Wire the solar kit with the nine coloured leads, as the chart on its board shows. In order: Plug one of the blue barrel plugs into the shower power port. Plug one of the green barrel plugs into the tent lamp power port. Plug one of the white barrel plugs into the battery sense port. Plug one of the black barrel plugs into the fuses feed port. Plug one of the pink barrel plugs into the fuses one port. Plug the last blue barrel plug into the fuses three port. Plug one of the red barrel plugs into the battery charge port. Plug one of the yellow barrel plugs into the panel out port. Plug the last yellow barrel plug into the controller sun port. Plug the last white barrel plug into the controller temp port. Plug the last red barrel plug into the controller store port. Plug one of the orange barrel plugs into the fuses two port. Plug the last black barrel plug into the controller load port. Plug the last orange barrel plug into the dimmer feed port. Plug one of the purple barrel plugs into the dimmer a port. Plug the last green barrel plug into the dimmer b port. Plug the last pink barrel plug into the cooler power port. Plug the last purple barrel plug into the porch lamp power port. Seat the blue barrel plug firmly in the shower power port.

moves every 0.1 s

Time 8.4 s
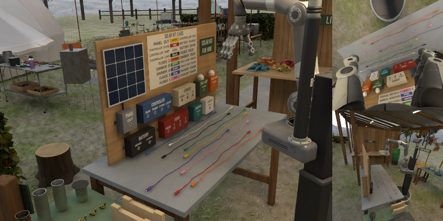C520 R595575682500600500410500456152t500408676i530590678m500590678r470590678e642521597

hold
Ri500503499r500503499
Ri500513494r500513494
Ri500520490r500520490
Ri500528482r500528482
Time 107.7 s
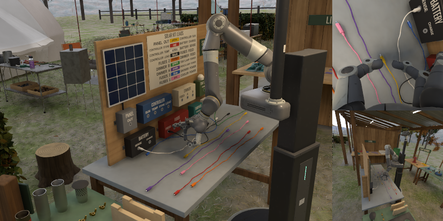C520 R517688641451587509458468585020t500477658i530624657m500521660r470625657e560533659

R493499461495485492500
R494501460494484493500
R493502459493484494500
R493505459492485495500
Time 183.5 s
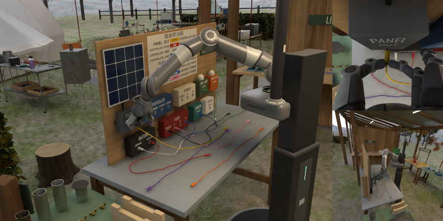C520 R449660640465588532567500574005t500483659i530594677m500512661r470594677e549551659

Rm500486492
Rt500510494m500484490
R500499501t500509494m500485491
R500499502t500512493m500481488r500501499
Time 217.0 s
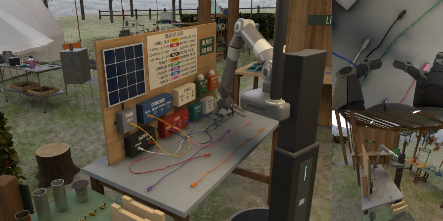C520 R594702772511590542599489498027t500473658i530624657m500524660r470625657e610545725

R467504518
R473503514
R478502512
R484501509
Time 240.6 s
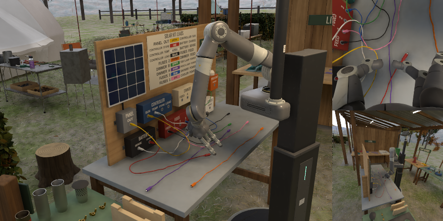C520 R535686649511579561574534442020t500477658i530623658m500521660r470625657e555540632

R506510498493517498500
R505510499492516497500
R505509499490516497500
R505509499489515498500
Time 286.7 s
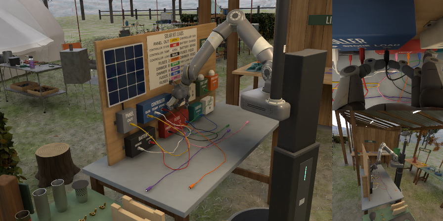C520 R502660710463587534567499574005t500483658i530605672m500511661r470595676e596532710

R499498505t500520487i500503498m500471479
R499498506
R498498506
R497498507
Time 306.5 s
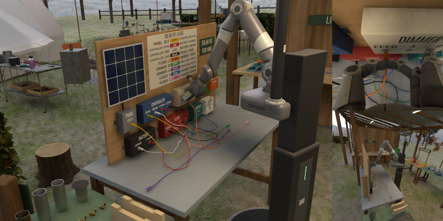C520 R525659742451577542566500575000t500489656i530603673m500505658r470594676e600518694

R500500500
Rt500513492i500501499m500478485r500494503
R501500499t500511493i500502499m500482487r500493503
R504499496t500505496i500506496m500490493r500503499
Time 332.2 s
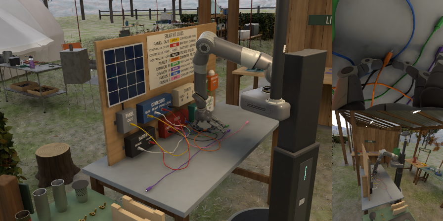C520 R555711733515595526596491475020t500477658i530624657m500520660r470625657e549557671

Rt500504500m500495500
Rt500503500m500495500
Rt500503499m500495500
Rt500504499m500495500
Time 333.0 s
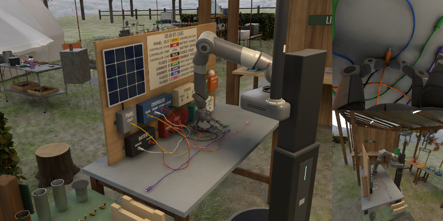C520 R555711733515595526596491475007t500482658i530624657m500512661r470625657e549557671

Rt500508495i500493506m500486492r500493506
Ri500493506r500493506
Rt500507496i500492506m500489494r500492506
Ri500492506r500492506
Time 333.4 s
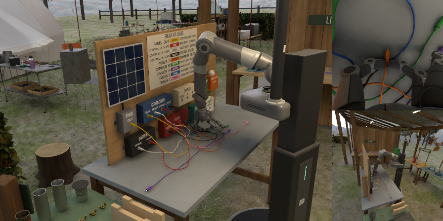C520 R555711733515595526596491475006t500482658i530615665m500511660r470616664e549557671

Ri500492506r500492506
Ri500492505r500492505
R500501500i500492505r500492505
Ri500493504r500492505
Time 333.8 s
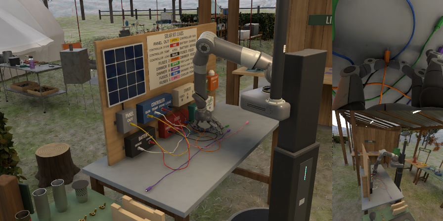C520 R555711733515595526596491474006t500482658i530607670m500511660r470608670e549557671

Rt500508496i500492504m500488494r500492505
R500501500t500509495m500486492r500492505
Rt500511494i500495503m500484491r500494504
Rt500512493i500495502m500482489
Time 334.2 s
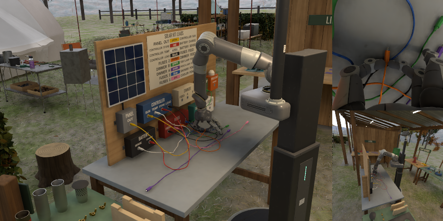C520 R555711733516595526596491475005t500482658i530599674m500511660r470606671e549557671

Rt500514492m500480487r500496502
R500500500t500515491m500478485r500498501
Ri500499500
Rr500495502
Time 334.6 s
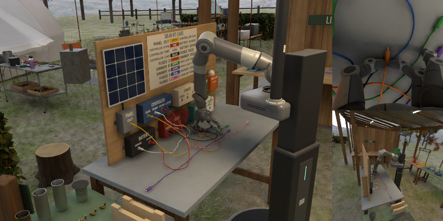C520 R555711733516595526596491475005t500483659i530595676m500511660r470606671e549557671

hold
hold
R499494501r500492504
R500487501
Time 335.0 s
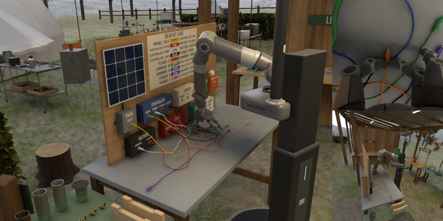C520 R555710733516595526596491475005t500483659i530595676m500511660r470602673e549556671

R501478501t500514492i500499501m500479487r500492504
R502470501500499500500t500510494i500498501m500485491r500493503
R501465501501494501500t500508495m500487493
R500464500503488502500r500498501
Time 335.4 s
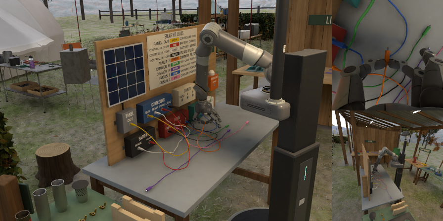C520 R555698734513595527597492479005t500483659i530593677m500511661r470593677e554546667

R499466500503485502500t500510494i500501500m500485491
R498471500503483502500t500511494m500483490r500501500
R497474500503482502500t500512493m500481489
R496475499504482502500t500514492m500479487
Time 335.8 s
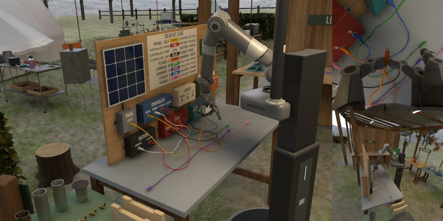C520 R554683734500594535600497508005t500483659i530594677m500511661r470594677e564531667

R495476499504483503500t500515491m500477485
R494478499503483503500
R492479499503482502500
R490480499503482502500
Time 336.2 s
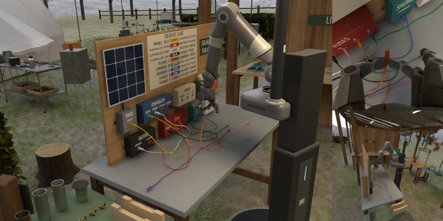C520 R551673733487592538594499534005t500483659i530594677m500511661r470594677e575521668

R487481498503483503500
R485482499503483503500
R483483500503482503500
R480483501503482503500
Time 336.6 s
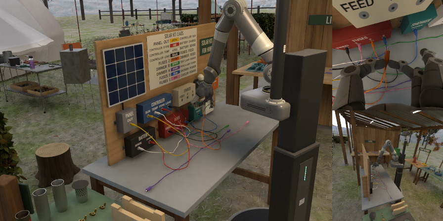C520 R543665733473589537581500559005t500483659i530594677m500511661r470594677e586515672

R477485504503483503500
R475487506503484502500
R476492509502489502500
R479496510500495501500
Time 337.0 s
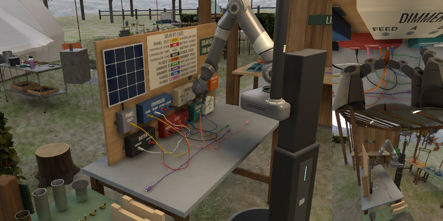C520 R532660736463587534568500574005t500483659i530594677m500511661r470594677e592513678

R485499508t500514491m500479486
R490499506500500501500t500510494i500498501m500484491r500498500
R495500503t500508495m500488493
Ri500499500r500499500
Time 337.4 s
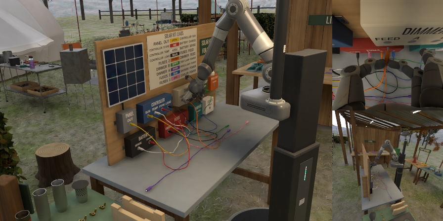C520 R528660738463586534567500574005t500483659i530593677m500511661r470592677e591515680

Rr500502500
Ri500501499
hold
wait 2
R497499503499500499500
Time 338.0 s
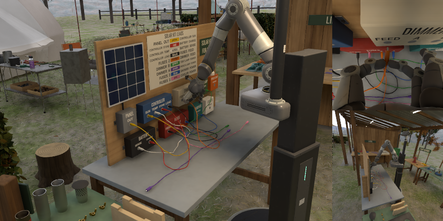C520 R528660738462586534567500574005t500483659i530594676m500511661r470594677e591515680

R495498505499500498500
R495499505
R495500503
R497500502
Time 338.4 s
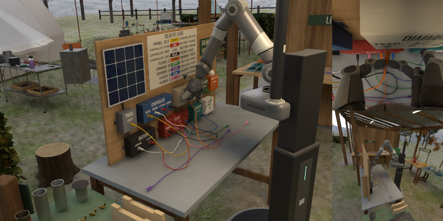C520 R526660740464587533567500574005t500483659i530594676m500511661r470594677e590516681

R498499501
R499499501
Ri500501500m500487492r500500499
Rt500510494m500485490
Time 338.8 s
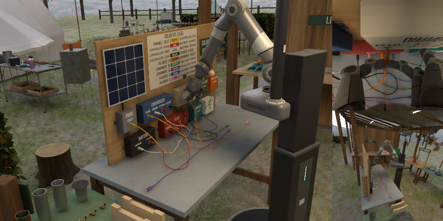C520 R526659740464587533567500574005t500483659i530594676m500511661r470594677e590516681

Rt500511494m500483489
Rt500512493m500481488
Rt500515490m500476483r500502500
R499499503t500520487m500471478
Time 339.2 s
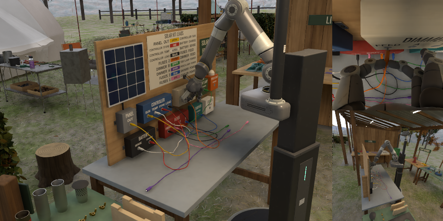C520 R526659740464587533567500574005t500483659i530595676m500511661r470595676e590516681

R500498504m500470477
R500497506500500500500t500521486r500499500
R500497508m500469476
R500498509
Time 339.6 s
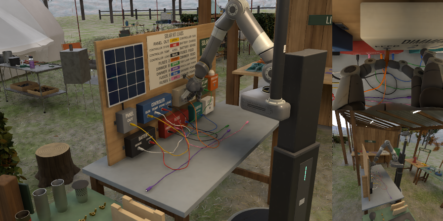C520 R526659741464588532567500574005t500483659i530595676m500511661r470595676e591516682

R498499508
R497499508
R496499509
R496500509
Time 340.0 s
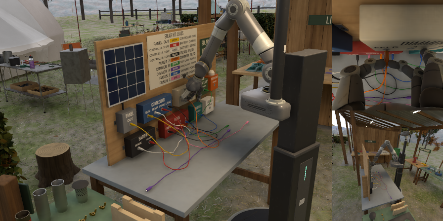C520 R525658741464588532566500575005t500483659i530595676m500511661r470595676e591516683

R495500509
hold
R497500505t500516490m500478485
Rt500515491i500502499m500479486r500501500
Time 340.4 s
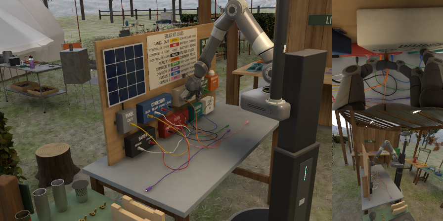C520 R525658743465587533568500573000t500487656i530594677m500504657r470595676e590516682

R498500505500498500500t500516491m500478485
Rt500516490m500477484
R498501504t500517489m500476483
R500501501500500500500i500502499
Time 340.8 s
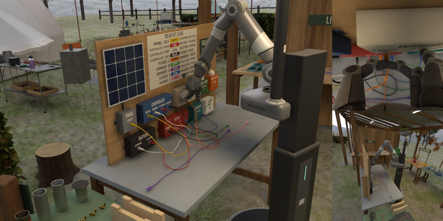C520 R525658743465588533569500573000t500488656i530593677m500504657r470596676e590516682

Rr500499500
Rt500516489m500477482
Rt500515489
Rt500514489m500478482
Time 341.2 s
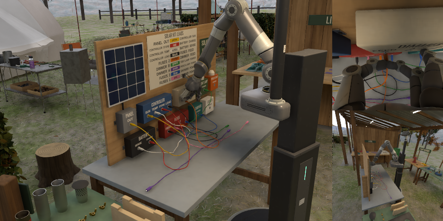C520 R525658743465588533569500572000t500488656i530594676m500504657r470595676e590516682

Rt500512491i500494502m500482486r500494503
R500500500t500509492m500485488r500493503
R500499500t500501496i500505498m500497495r500506497
R499499500t500488501i500517492m500515501r500521489
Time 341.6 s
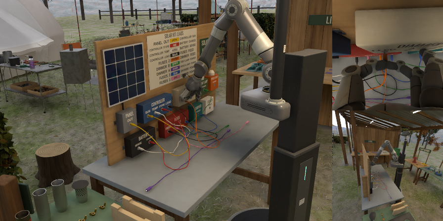C520 R525658743465588533569500572000t500486655i530594676m500505655r470594677e590516682

R499499500t500480504i500523487m500525505r500530482
R500500500501499501500t500482504i500519488m500524505r500519488
R501501499503499504500t500489501i500517488m500514503r500515488
R502502499505500506500t500497500i500512491m500504501r500509493
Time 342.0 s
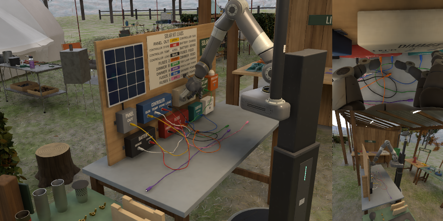C520 R525658743461585536568501573035t500470658i530620661m500528660r470619661e590516682

R502502498507500507500t500501499i500508493m500499500
R502501498507499507500t500502500
R502501499507499507500i500502498m500498500
R503502500507499507500t500502501i500505496m500498500
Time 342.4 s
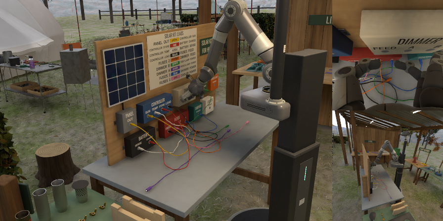C520 R525658742453577543567500574033t500471657i530620661m500527660r470625657e588516680

R502502499507499507500i500505496
R501502499506500508500
R501502499506500508500t500501500m500499500
R502503499507499507500
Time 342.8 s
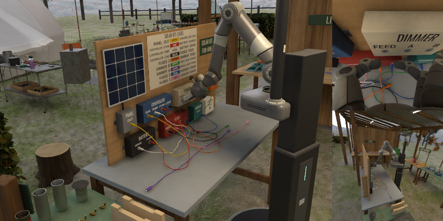C520 R526659742443566550567501575030t500472658i530624658m500525660r470625657e585519683

R502502499507499507500t500501500m500499500
R501502499507500508500m500499500e488513507
R502502499507500507500t500501500
R501503499507499507500
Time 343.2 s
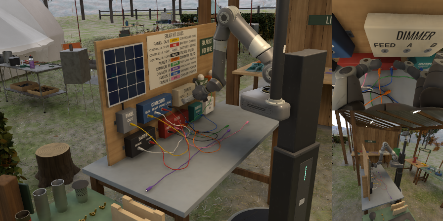C520 R526660742437555555566500575028t500473658i530624658m500525660r470625657e580525686

R501503499507499508500
R502503499507499508500
R501502499506499507500
R501502499506499507500
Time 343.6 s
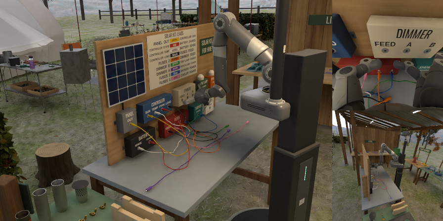C520 R527660741431541559565500576028t500473658i530624658m500524660r470625657e576533692

R501502500507500508500
R501502500506500507500
R500502500504499504500
hold
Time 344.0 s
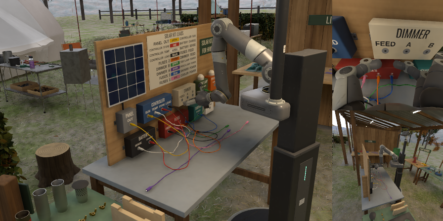C520 R527661741427531561564499577028t500473658i530624658m500524660r470625657e574540698

R501500500
hold
hold
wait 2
R505500496i500501499
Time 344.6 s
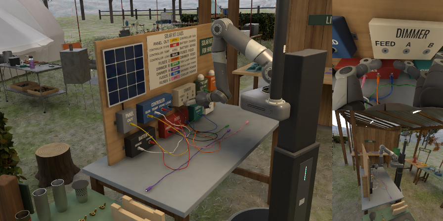C520 R527661741427531561564500577028t500473658i530624658m500524660r470625657e574541698

R510500492499501500500t500503498i500499500m500494498r500498502
R513499490493504502500t500503500i500501499m500497500r500500499e503492497
R512499489487507503500t500504498i500501499m500494497r500498502
R511500490484508502500t500502501i500504496m500500501r500500499
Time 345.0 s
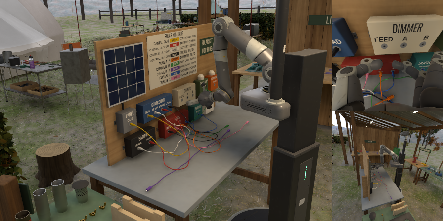C520 R532661737430536562568509572022t500476657i530621660m500521659r470622659e576538697

R510502491483509502500t500502499i500503498m500495499r500501499
R510503492484509501500t500500501i500504496m500502502r500503497
R509503492484508500500r500505496
R508504493483508500500
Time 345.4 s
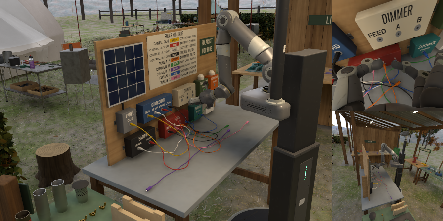C520 R536662734437548561576525560019t500477657i530623658m500519659r470621661e582529694

R507505493483508499500i500501499
R506506494483508498500r500501499
R506507494483508498500
R505509495483508498500
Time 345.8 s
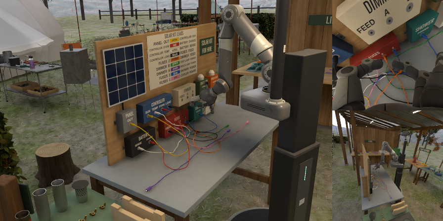C520 R540666730446566552584538539021t500477658i530625657m500521660r470625657e589522691

R504510496484508496500
R503510496484508495500
R502510496484508495500
R503512497484508494500
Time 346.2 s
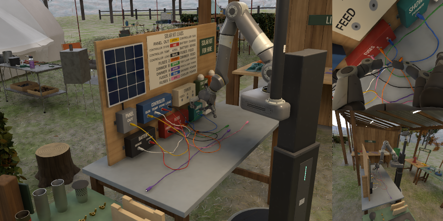C520 R541671728457580541590540518021t500476658i530625657m500521660r470625657e593519691

R502513498485509493500
R500514498486509492500
R499514498486509491500
R500515498487510491500
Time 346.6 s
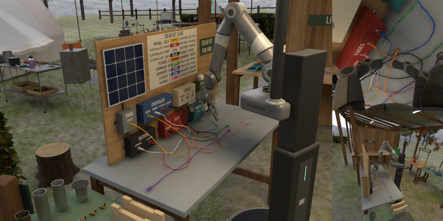C520 R542677727472592527595530497021t500476658i530625657m500521660r470625657e589520689

R500516498488511490500
R499516498489511489500
R498517498491511488500e460521478
R498519499493512488500
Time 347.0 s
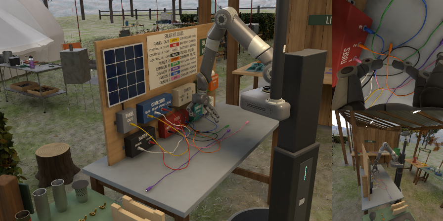C520 R542685726491599514596512477021t500476658i530625657m500521660r470625657e574527681

R498520501494512488500
R497520501496511489500
R497520501498509491500
R497517501499505495500
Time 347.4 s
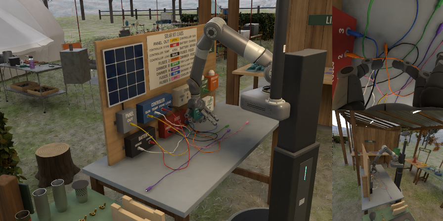C520 R541694726509599508592495460021t500476658i530625657m500521660r470625657e559541675

R498512502
R500506501
hold
hold
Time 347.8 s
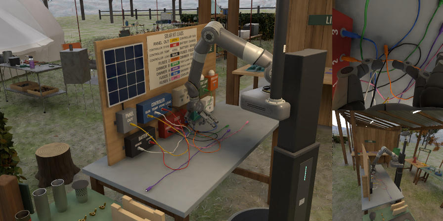C520 R541697727510599507591493459021t500476658i530625657m500521660r470625657e557544675

R500500500
hold
hold
hold
R502503503500499499500
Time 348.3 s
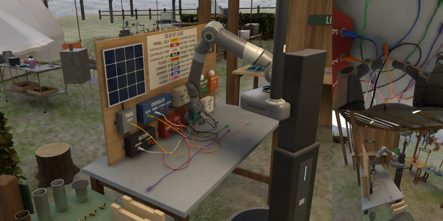C520 R541697727510599507591493459021t500476658i530625657m500521660r470625657e557544675

R503508505
R504513508501498499500
R505516509502496499500
R504517508501496500500
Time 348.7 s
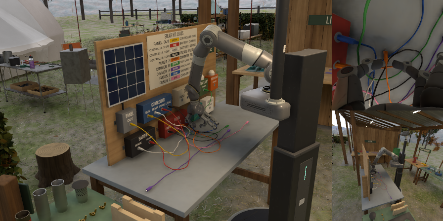C520 R542702730512599509592492463021t500476658i530625657m500521660r470625657e555549677

R503518506501497500500
R502516504501498500500
R501513501
R500509500
